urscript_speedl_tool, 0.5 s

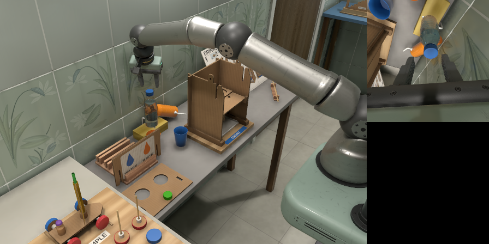R -132 634 1153, 5 96 28, -99 0 15, 48. Base. Camera 881, 0 58 82, 100 0 0

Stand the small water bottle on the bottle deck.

speedl(in_tool([0.004, 0.012, 0.016, 0.00, -0.01, 0.05]), a=5)
rq_move(144)
set_base([0.000, 0.000, 0.000])
